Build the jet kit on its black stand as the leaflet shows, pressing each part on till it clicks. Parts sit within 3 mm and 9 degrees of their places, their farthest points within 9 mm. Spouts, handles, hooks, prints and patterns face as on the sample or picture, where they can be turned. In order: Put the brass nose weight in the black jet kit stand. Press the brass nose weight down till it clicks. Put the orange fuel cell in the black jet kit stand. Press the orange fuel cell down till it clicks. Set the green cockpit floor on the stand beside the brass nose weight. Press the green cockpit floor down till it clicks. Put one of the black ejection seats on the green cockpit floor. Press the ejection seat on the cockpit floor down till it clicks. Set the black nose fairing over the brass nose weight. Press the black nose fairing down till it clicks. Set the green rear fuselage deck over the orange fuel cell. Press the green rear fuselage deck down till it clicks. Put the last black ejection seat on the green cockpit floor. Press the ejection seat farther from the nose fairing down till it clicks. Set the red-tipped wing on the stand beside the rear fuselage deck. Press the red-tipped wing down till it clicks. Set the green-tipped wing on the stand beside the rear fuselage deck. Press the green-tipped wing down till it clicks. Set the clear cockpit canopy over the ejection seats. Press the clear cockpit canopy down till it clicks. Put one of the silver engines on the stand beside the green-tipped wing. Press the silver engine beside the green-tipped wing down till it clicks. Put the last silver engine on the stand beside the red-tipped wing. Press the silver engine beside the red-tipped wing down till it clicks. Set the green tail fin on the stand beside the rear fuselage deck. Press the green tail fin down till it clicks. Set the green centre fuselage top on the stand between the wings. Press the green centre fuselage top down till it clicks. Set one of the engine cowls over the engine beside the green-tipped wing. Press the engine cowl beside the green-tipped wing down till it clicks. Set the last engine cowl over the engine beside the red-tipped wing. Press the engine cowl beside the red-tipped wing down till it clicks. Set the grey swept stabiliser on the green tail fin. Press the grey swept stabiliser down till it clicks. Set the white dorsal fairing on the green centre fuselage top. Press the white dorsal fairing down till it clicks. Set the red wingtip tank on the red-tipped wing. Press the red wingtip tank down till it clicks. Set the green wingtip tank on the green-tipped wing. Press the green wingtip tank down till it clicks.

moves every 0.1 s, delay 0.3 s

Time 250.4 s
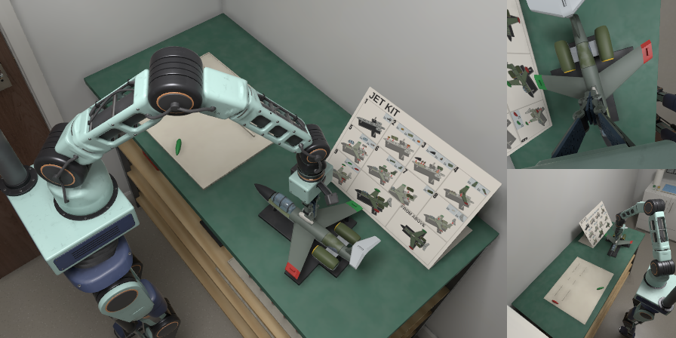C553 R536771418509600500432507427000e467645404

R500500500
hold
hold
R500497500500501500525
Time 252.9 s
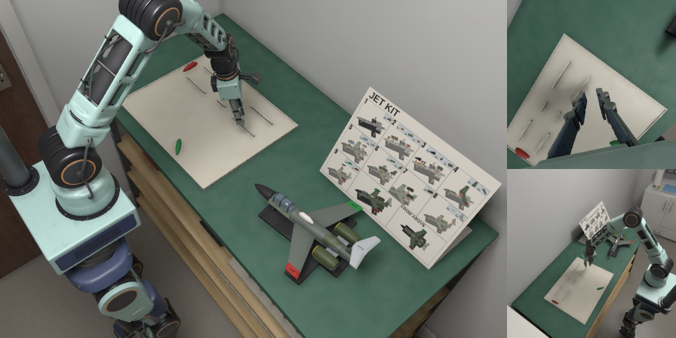C553 R486772508517598507507506400025e450640449

R467509559502483497500
R469509558502484498500
R468509559502484498500
R469508557502485498500
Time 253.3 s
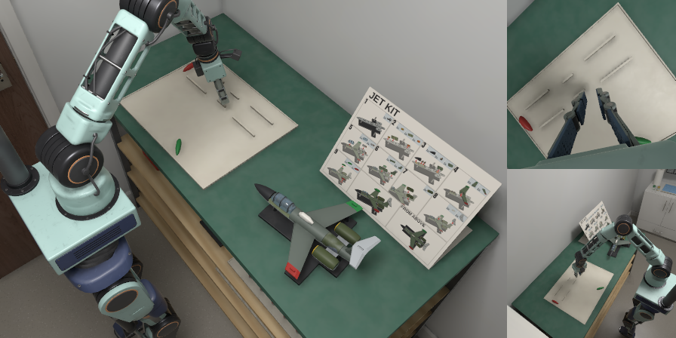C553 R472776534518597513534506406025e446647464

R468508557502487498500
R468508558502488498500
R470508555502489499500
R475507547502491499500
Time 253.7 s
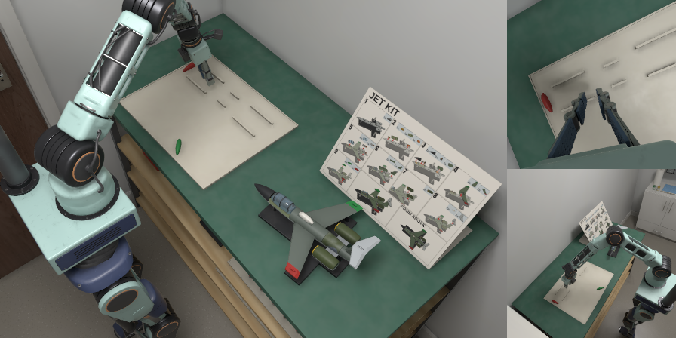C553 R458779559517597519556506417025e442659477

R482505534502495499500
R489503522502497500500
R495501511
hold
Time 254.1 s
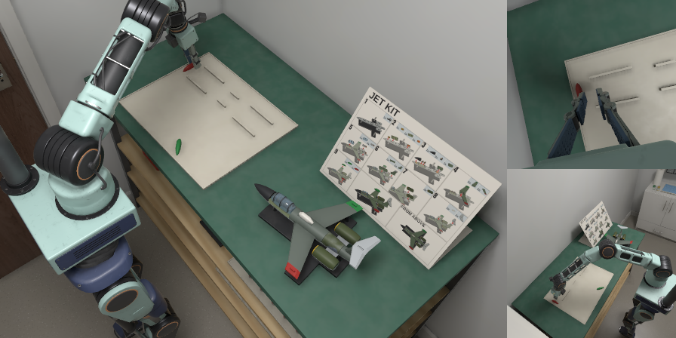C553 R445783583516596523568506427025e435675490

hold
hold
hold
R501505500
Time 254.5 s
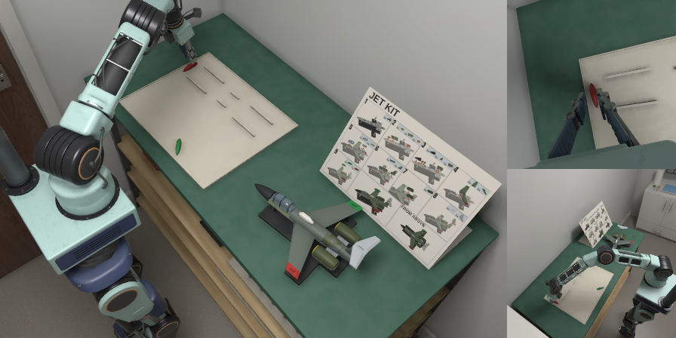C553 R442784589515596524570507429025e433680492

R500511500
R500515500
R500515501
R500512500
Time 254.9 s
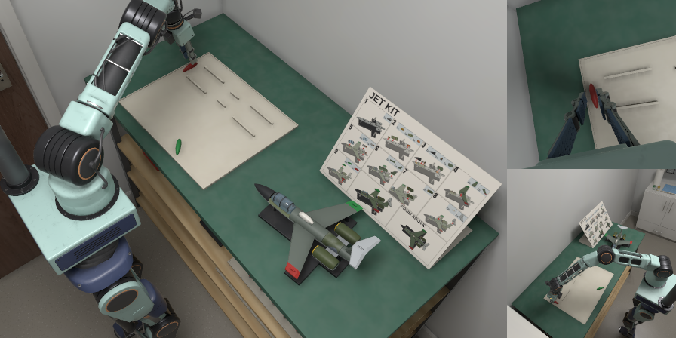C553 R442785589515596525570507429025e433680492

R499508500
hold
hold
hold
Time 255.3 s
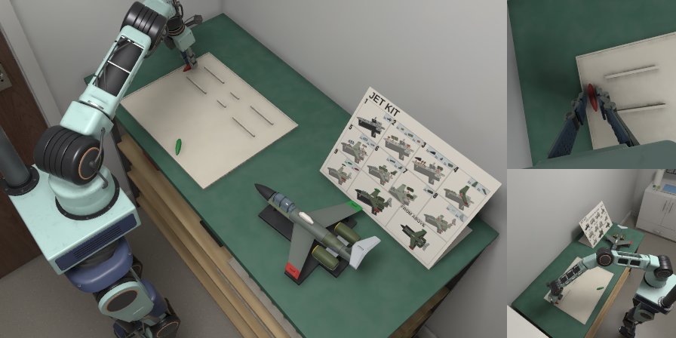C553 R442791589515596525570507429025e433684494

R501500500500500500487
hold
hold
hold
R500498500
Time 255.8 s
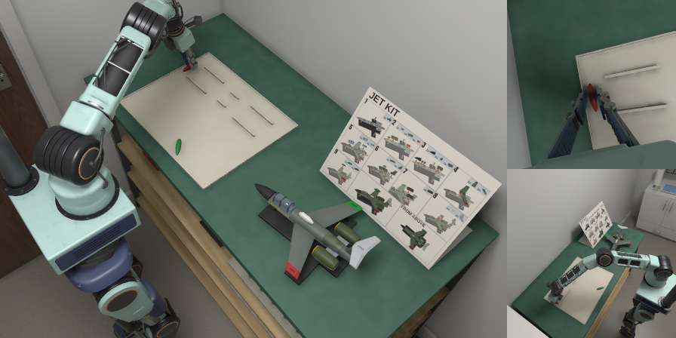C553 R442791589515596525570507429023e433684494

R500496500
R500491498
R501485496500502500500
R506481485500507500500
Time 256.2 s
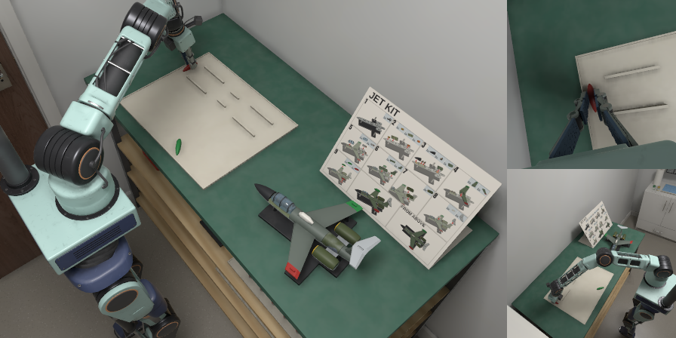C553 R442791589515596525570507429015e433684494

R513480468499514500500
R519481452499521500500
R524483443500527500500
R525486439500531500500
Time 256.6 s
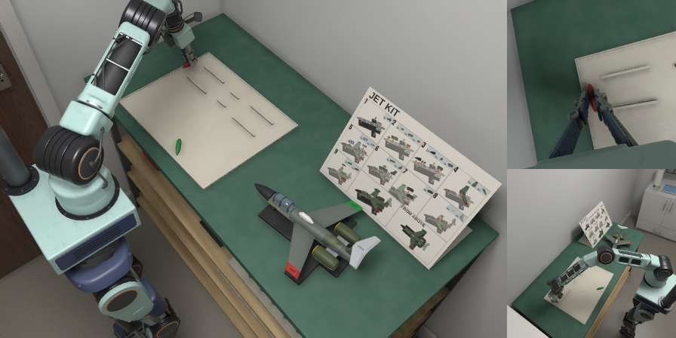C553 R443785586516596524567507426015e433677492

R524489439499534500500
R524491439498537500500
R524492440498538500500
R524493441499539500500
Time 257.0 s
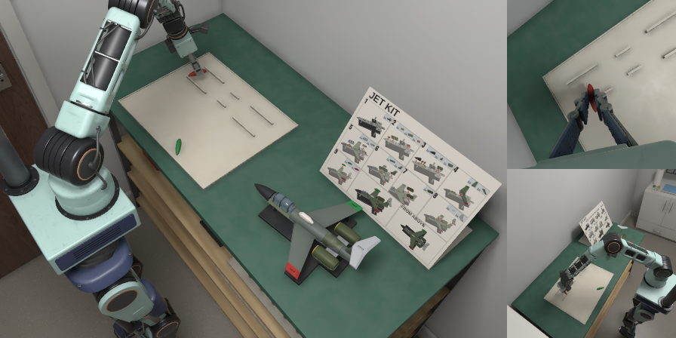C553 R453778562524596517535508407015e433658482

R523493442499540500500
R521493445499540501500
R521494447499539501500
R521495447499540500500
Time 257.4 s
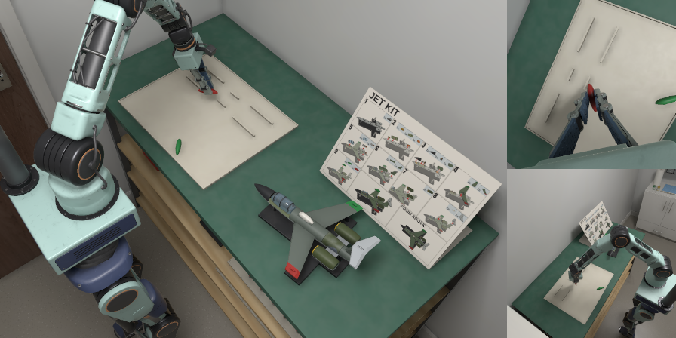C553 R463774536529596502479508402015e430646474

R519496450499539500500
R519495450499539500500
R519495451499539500500
R519496451499539500500
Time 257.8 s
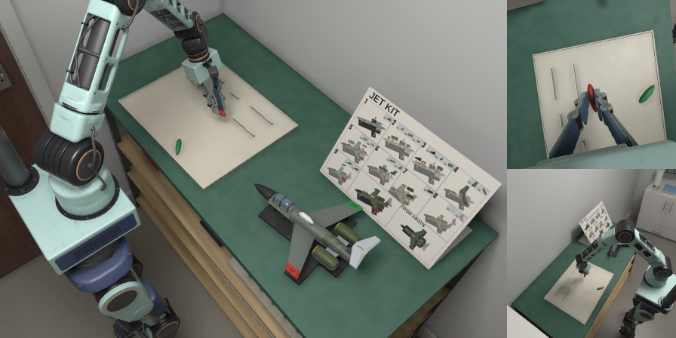C553 R472772512524596486428508431015e431641468

R519496451499539500500
R519496452499538501500
R519496452500538501500
R519496451500539500500
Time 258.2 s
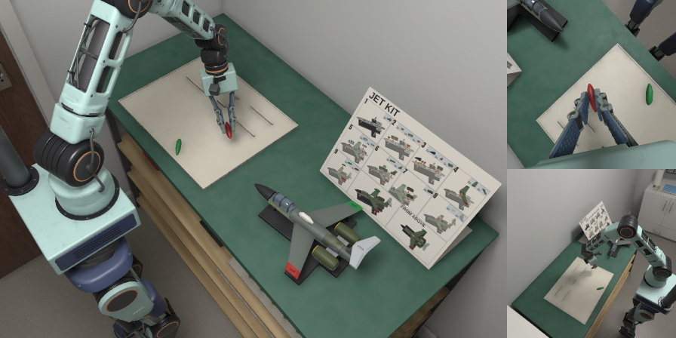C553 R480770490511596474402508484015e436639462

R519496451499538500500
R519496449499539500500
R520497450499538500500
R520497449500538500500
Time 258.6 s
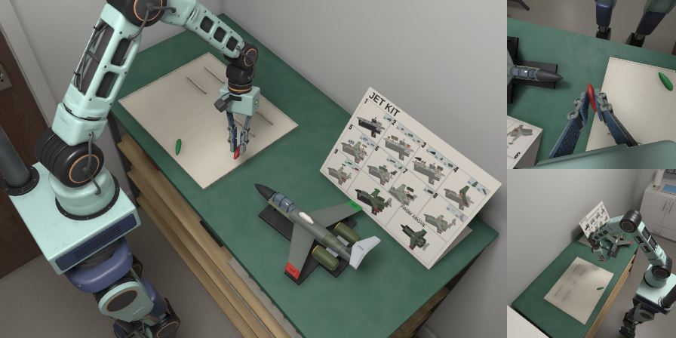C553 R489768469494596473409506541015e443638455

R521497447500538500500
R521498445499539500500
R522498443499539500500
R523499441500538499500
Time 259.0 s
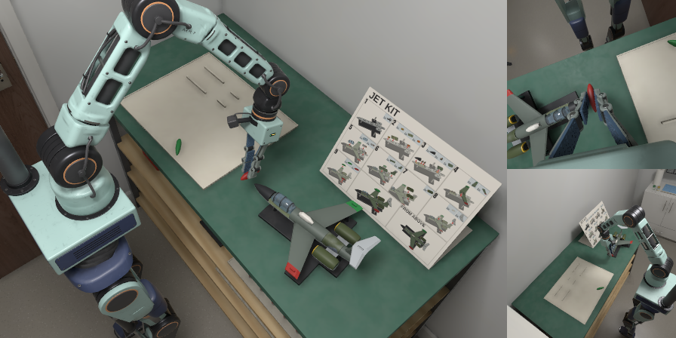C553 R497766447480596480448506585015e451638445

R524499441500536499500
R524500440500534500500
R525503439500532500500
R523506441499528499500
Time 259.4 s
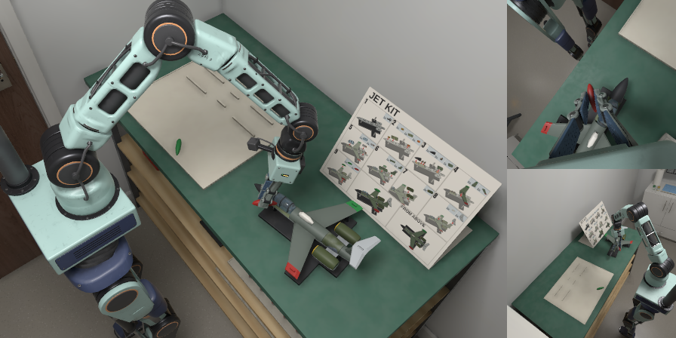C553 R507766422472596495505506600015e461642433

R521508448499523499500e520523473
R516511461500517499500e517522478
R510514475500512499500
R505511488499506499500
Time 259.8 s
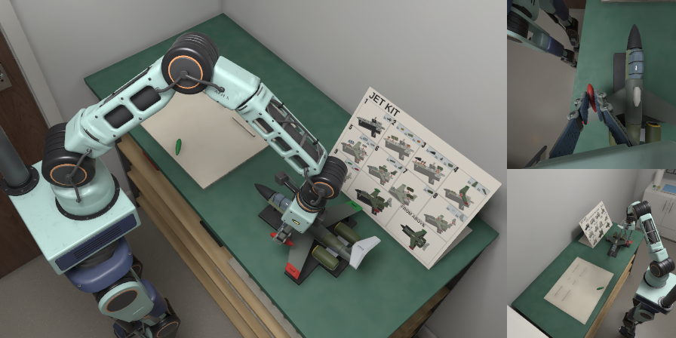C553 R517767396473596509551507586015e471650419

hold
R500501500500500500500
hold
R500500500
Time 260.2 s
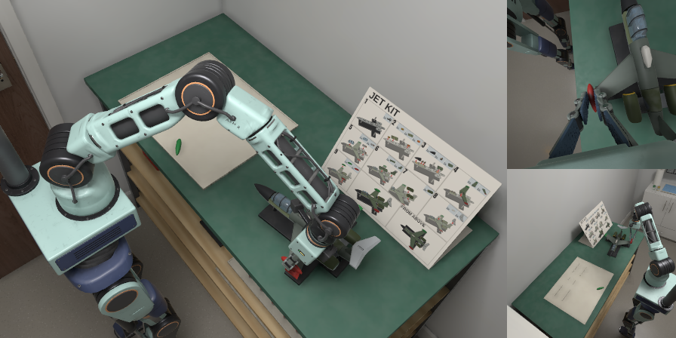C553 R522771384475596514567506574015e477657412

hold
hold
hold
R500503500
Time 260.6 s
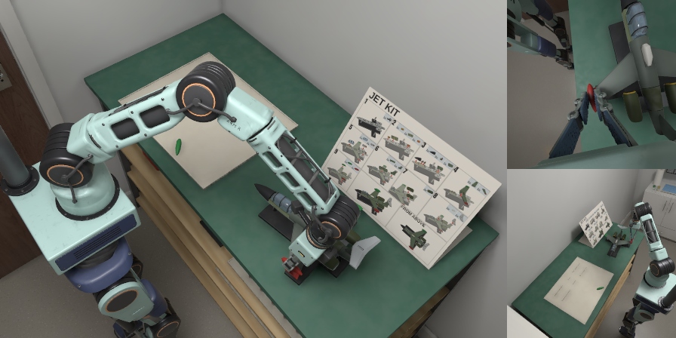C553 R522772384475596514567506574015e477657412

R500506501
R500508501
R500508500
R501507500
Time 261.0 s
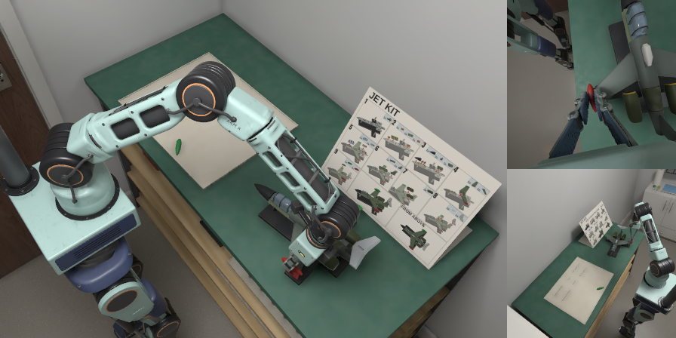C553 R522772384475596514567506574015e477658412

R501504500500499499500
hold
hold
hold
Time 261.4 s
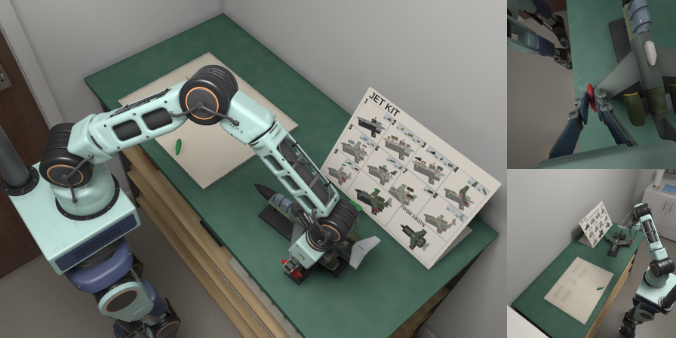C553 R522775384475596514567506574015e478659411

R500500500501500500507
hold
R500500500500500500500
R500500500
R500499500
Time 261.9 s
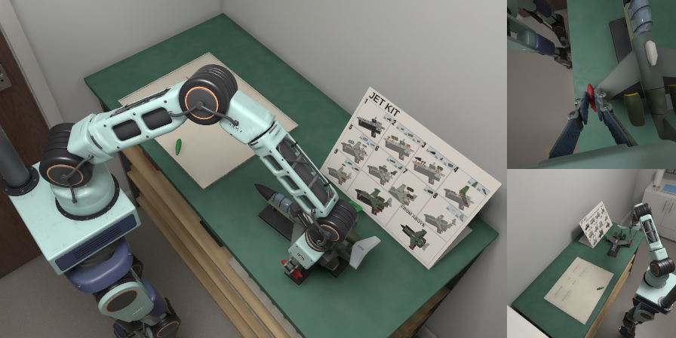C553 R522776384476596514566506575015e478659411

R500496500
R500490500499500498500
R500483500498500495500
R502482499495500489500
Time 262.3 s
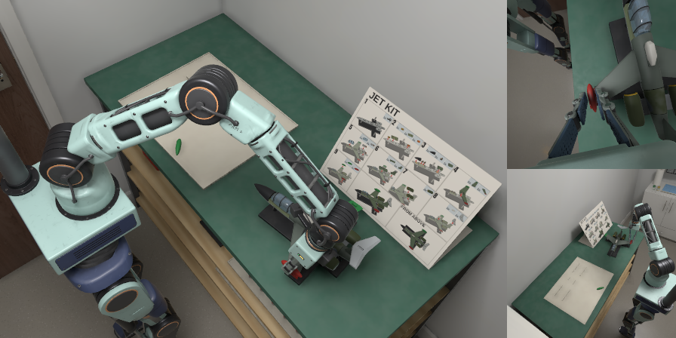C553 R522776384476596514566506575022e478659411

R506488497491501481500
R507498497490501479500
R506507497492500484500
R504510498495500491500
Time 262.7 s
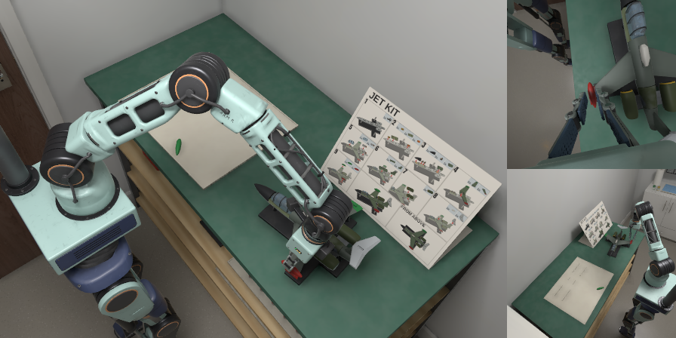C553 R523770384484598510566503575022e473651414

R503506499
hold
R500500500
hold
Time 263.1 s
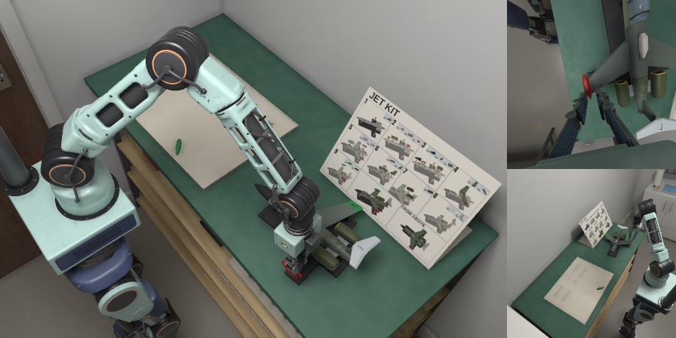C553 R525771383508600499567495574022e465643417

hold
R500501500500500500478
R500503500
R500504500
R500504501
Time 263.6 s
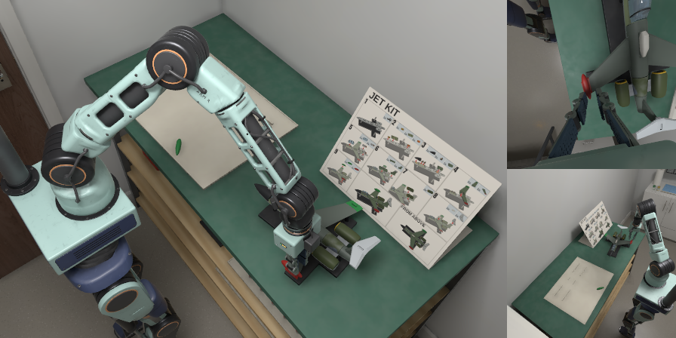C553 R525772383509600499567495574022e465643417

R500506501
R500510500
R500512499
R500514499
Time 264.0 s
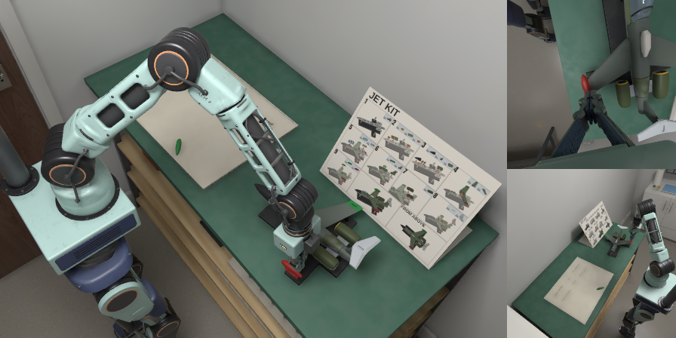C553 R525773383509600499567495574000e466644417

R500517499
R500519500
R500520500
R500519500
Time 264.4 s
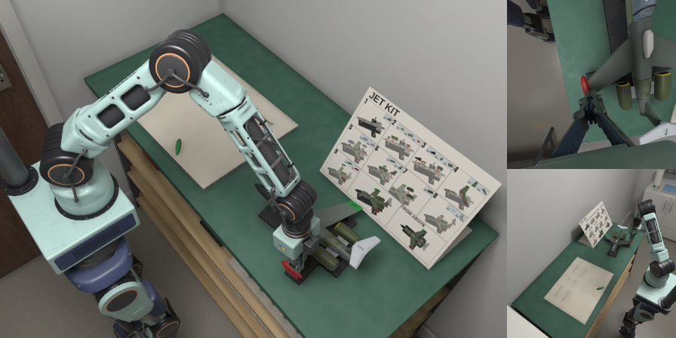C553 R525775383509600499567495574000e467645417

R500513500
R500507500
R500503500
R500500499
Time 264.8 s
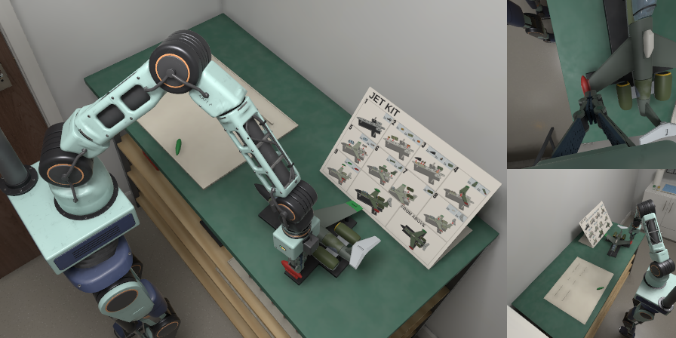C553 R525775383509600499567495574000e467645417

hold
hold
hold
R500497500500500500525
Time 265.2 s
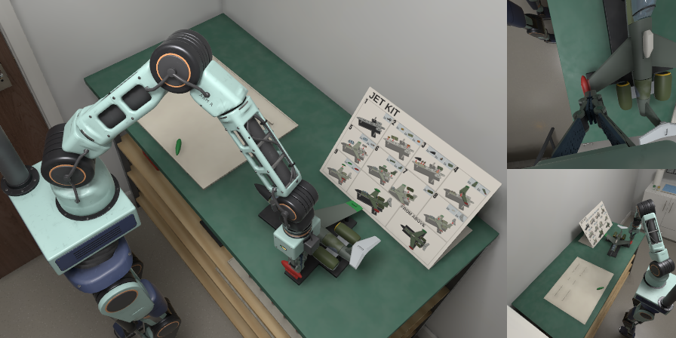C553 R525775383508600499567495574000e467644417

R500493500
R497488505500498500500
R491485513500494500500
R479486528500488500500
R469492541500483501500
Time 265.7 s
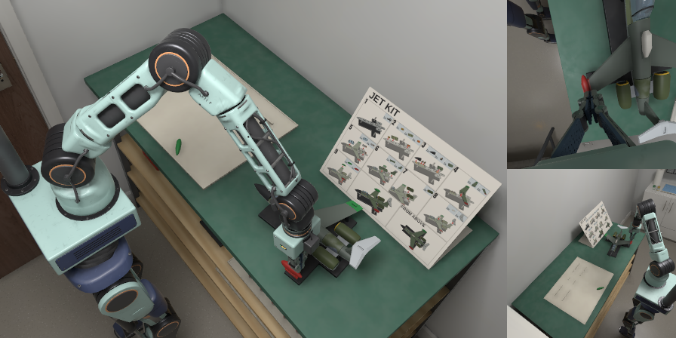C553 R525773383508600499567495574006e466643417

R463498549500478501500
R462502551500475501500
R461505551500472502500
R462506551500470502500
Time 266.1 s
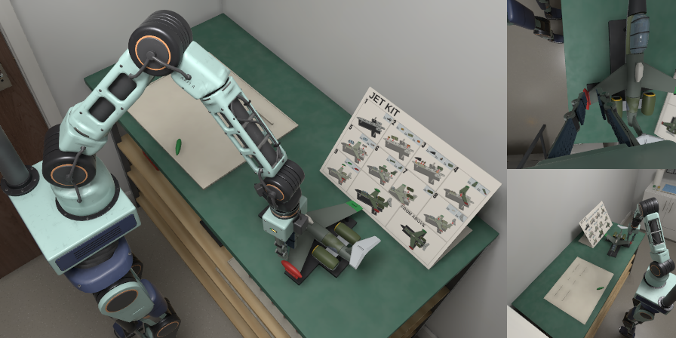C553 R517768394508600500554495584025e457635421

R462508552500467502500
R461508551499466502500
R462509550499466501500
R462509551500465501500
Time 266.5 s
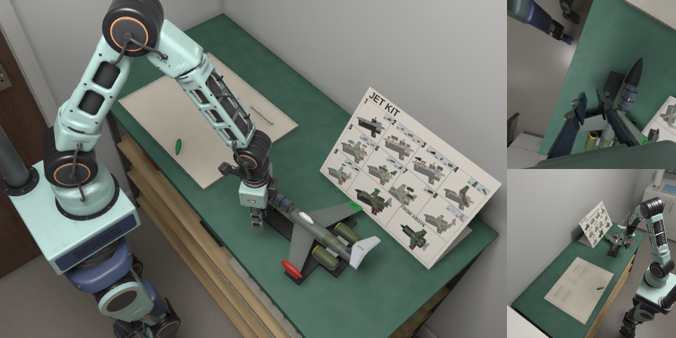C553 R500770416507600503515497599025e446629425

R462510550500465502500
R462510550499465502500
R462510550499466501500
R462510550499467501500
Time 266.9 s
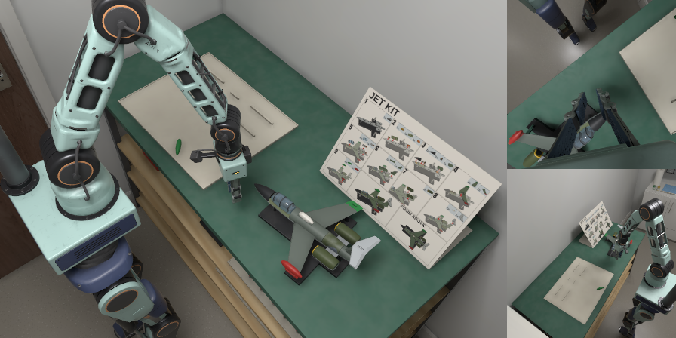C553 R483773438504600503463498593025e440627430

R461510550500468501500
R462510551500470500500
R463510550500473500500
R463510550500475500500
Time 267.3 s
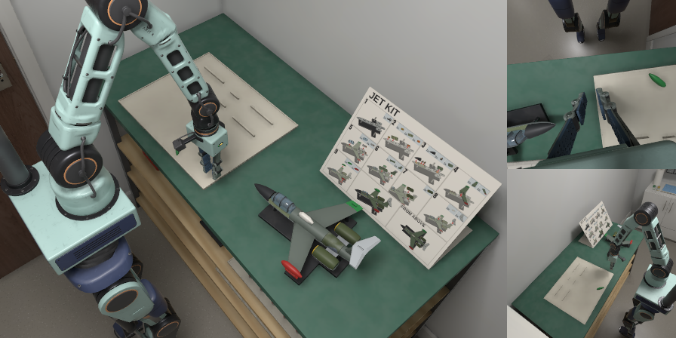C553 R467778460501600502421500562025e437628441

R466509545500479501500e483510530
R470508540500484501500e483510527
R478506530500489500500e488508518
R486504519500494500500
